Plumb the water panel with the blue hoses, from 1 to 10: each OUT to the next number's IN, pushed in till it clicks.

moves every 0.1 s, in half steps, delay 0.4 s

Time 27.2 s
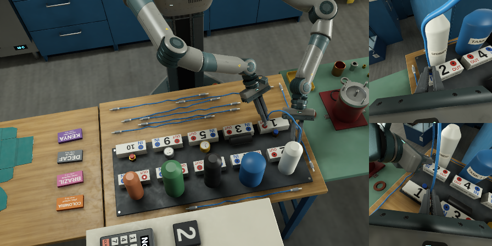C557 R571856479537577447418500443005e470766504 L599862446493565424400500509012e630779568

R498500501500500500500
R499496503
hold
R498494501500500500521
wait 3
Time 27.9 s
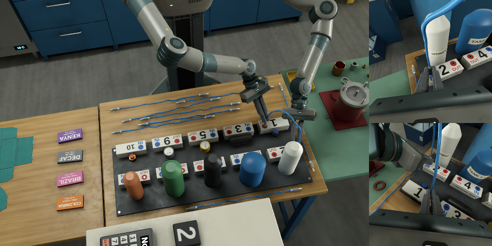C557 R571856479537577447418500443005e470767504 L599862446493565424400500509012e630779568

R498500501497500499500
R498510501492500496500
R497520503487500492500e493546504
R497528503483500487500e480568504
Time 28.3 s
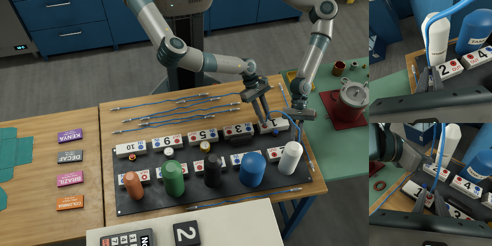C557 R571856479537577447418500443026e470766504 L599862446493565424400500509012e630779568

R495530504481500485500e481574506
R497524503481500487500
R499518504486498490500
R499510503
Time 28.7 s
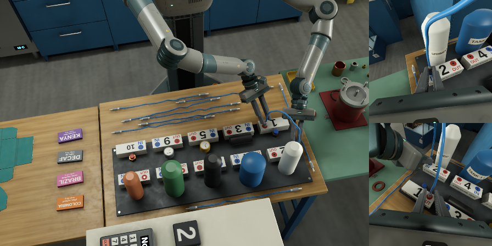C557 R571857479538574444418500443026e470768505 L599862446493565424400500509012e630779568

hold
R498500501497500499500
hold
hold
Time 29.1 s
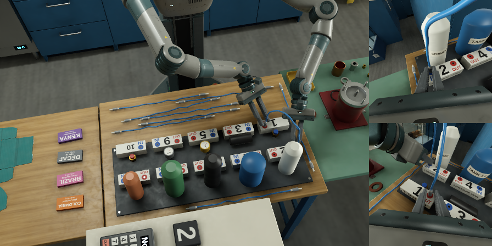C557 R571861479543566438418500443026e467778505 L599862446493565424400500509012e630779568

R498498501
hold
hold
R498498501500500500474
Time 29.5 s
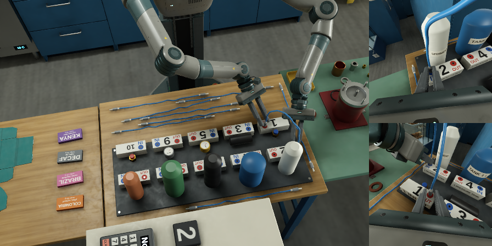C557 R571862479544564437418500443026e467780506 L599862446493565424400500509012e630779568

hold
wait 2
R498502501 L499510504
R498508501503500501500 L499512504
R498516501 L499518504
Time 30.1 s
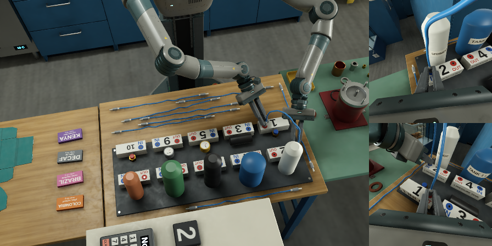C557 R571862479544564437418499443012e467780506 L599862446493565424400500509012e630779568

R496526499505500503500 L500528506506500498500
R496536499506500504500 L500540506508500499500
R496544499508500506500 L501550508511500501500
R496552499 L501558508513498500500
R496556499511502507500e510518511 L501564510
R496558499 L502560508
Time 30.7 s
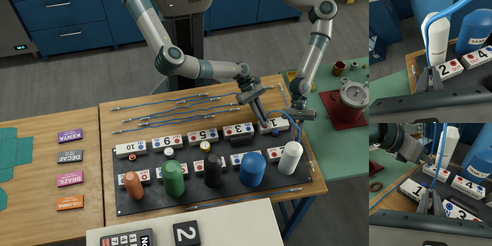C557 R571862479544564437418500443012e467780506 L599862446493564424400500509012e630780568

L503558510513500500500
R496540499509500508500 L501548508513500500500
R498520501506498504500 L500528506508500499500
R498506501503498503500 L499512503506500500500
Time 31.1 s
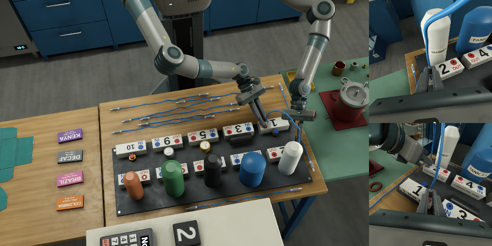C557 R571863479544564437418500443012e467782507 L599864446493565424400500509012e629781567

R500496500503498501500 L498498501502500499500
R500490500500500500500 L498492501
hold
hold
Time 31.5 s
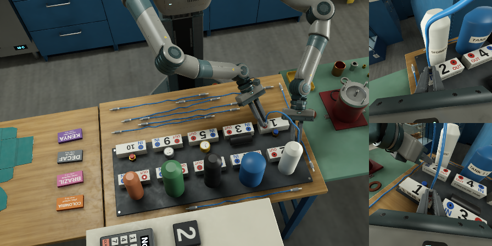C557 R570864479544564437418500443012e468782507 L599864446493564424400500509012e629781568

hold
L498490501
hold
hold
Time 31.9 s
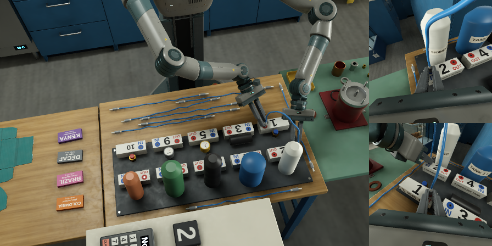C557 R570864479544564437418500443012e467782506 L599864446493565424400500509012e630781569

R500490500497500499516 L498490501497500499516
hold
R497496503 L497494503
hold
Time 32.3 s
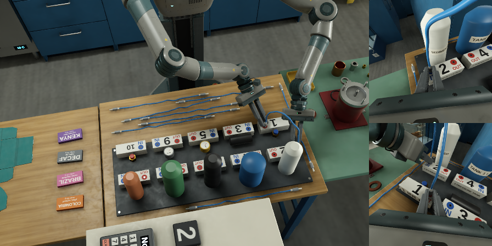C557 R570864479543565437418500443012e467782506 L599864446493565425400500509012e630780569

R492494509e499492498 L497494511
R483480520 L498480528
R468466538501496504500 L501462554502502499500
R449458552505492509500 L501448582505506496500e538450553
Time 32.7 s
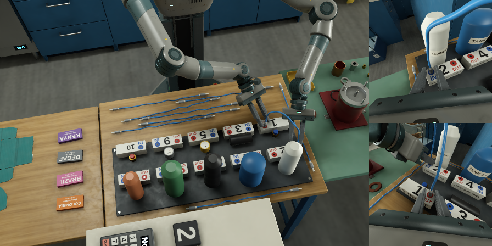C557 R571863479544564437418499443028e467781506 L599862446493565424400500509028e630780569

R437458558508486518500 L498448597513512489500
R432468557510482526500e470430472 L495458601522520483500
R431478552512478532500e480424477 L489474598526524477500
R429488548513476534500e479426480 L488486594529528474500
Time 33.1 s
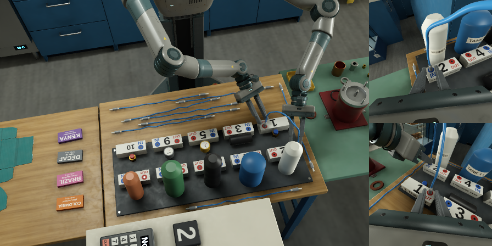C557 R568860483544564437418499442028e466779505 L600859451493565424400500509028e632779572

R426494545514474536500e477428482 L484494593533530473500
R422496546515474535500e476432485 L481496597533530473500
R418498545515474535500e479436488 L474500597533530473500
R416502546516474537500 L473504599533530473500
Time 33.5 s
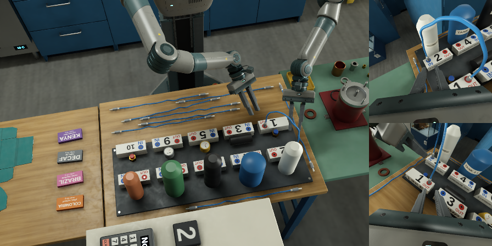C557 R558855491540573445425492434028e461769500 L599853466493573432402509520028e638768580

R414506545514476537500 L471508598533530473500
R412506545514476536500 L469510598533530473500
R411508543515476535500 L466512597533530473500e492478475
R409512544515474535500e487460498 L464514596533530473500e485476467
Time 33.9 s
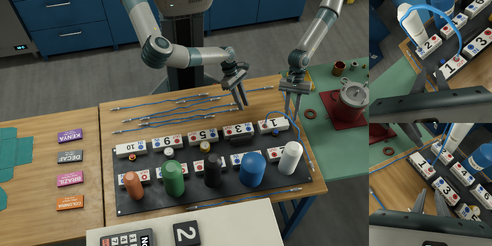C557 R546855498533584457438485423028e457758498 L597852481495584446409518537028e640759582

R408512542515474535500e491460499 L461516594533530473500
R408514542515474535500 L460518593533530473500
R410516540515474535500 L462518590533528471500
R410518540515474535500 L461520588533528471500
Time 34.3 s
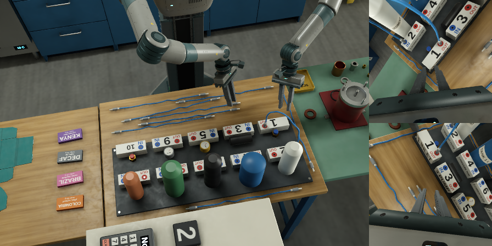C557 R533856505520592467452480414028e454750496 L592854496501592462420523555028e640755581

R411516537514474536500 L460518584533528471500e468516435
R411516537514474536500 L459520582533530471500e463526430
R415516536514474536500 L460520578533530473500
R419518535515474533500 L463518573531528471500
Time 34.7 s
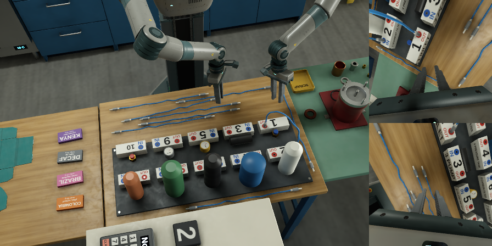C557 R519859512507597477469480407028e452745496 L586858510511597477434524571028e637752574

R424518531515474533500 L463518569531528471500
R428518530515474533500 L466518564531528471500e440536418
R433518528514474536500e511534503 L468516558533528473500e436546424
R441516525513476534500e511544501 L471516553531528473500e435548428
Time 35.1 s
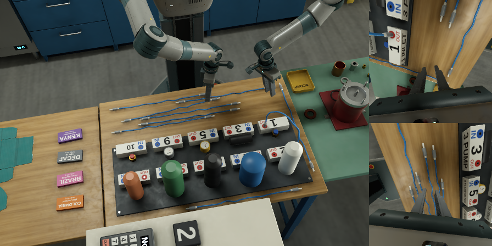C557 R505862518491598485487484402028e452743496 L580861523524597491450520584028e632755564

R449516523512476532500 L473516547527526474500
R454514519511480528500e513542502 L477516541524522477500
R461516515509484522500e504542501 L481516533519518481500
R470518512507488515500e493546498 L486518528515512487500
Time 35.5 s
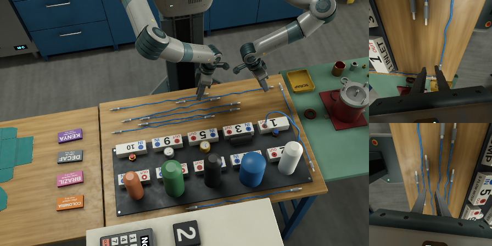C557 R494865522475596490504491400028e454745497 L576864533538592503467511594028e623760551

R480516509e489542497 L490516520
R487510506501496504500e491530499 L494508513505504496500
hold
L497500503
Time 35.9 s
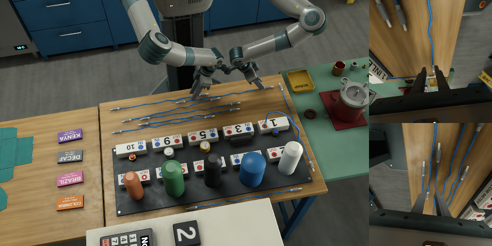C557 R487868525462592493515498401028e456751497 L572867539550586509479502598028e612766541

hold
hold
hold
hold
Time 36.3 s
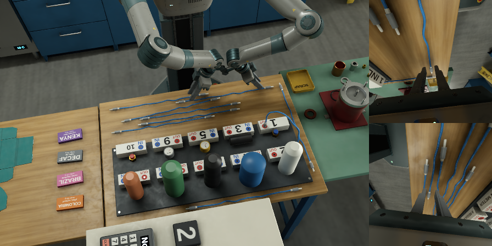C557 R485869526459591493518500402028e454757497 L572869541552585510482500598028e609768539

R473514496498500513494e508524504 L523514505502500487495
R448528489493500525500e502560506 L545530511505500475500
R433538488492500534500e496586508 L563540513506502467500
R433538488494500533500e488592508 L563538513506502467500
R451530493495500525500 L543530509503502476500
R472522497 L523522507
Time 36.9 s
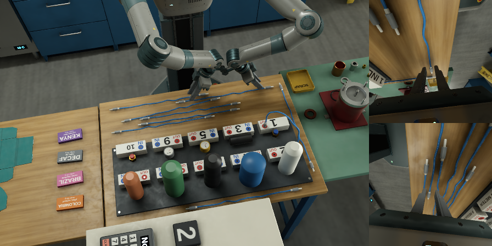C557 R485870526458591493518500402026e454757497 L572869541553584510482500598023e608769538

hold
hold
hold
R496500501500500500478 L499500503500500500477
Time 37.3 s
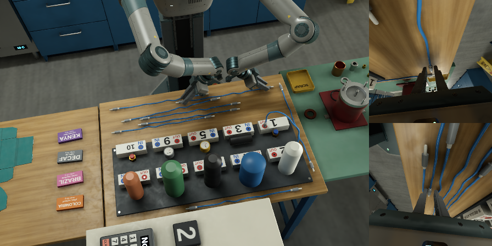C557 R475876524443582490517500402022e453770498 L582876543567574512482500598023e604775536

hold
hold
hold
hold
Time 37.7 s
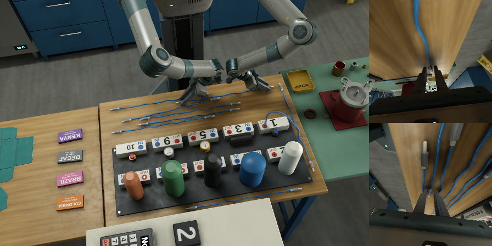C557 R474877524441580489518500402022e454772499 L583877543568572512482500598023e604777536

hold
R505486490500502494500 L499486496495498504500
R516470478501504489500 L498474492490494509500
R531458459499508477500 L494464489483488518500
R542454447500512468500 L492462488477484526500
R551454435500516460500 L492466488472480532500
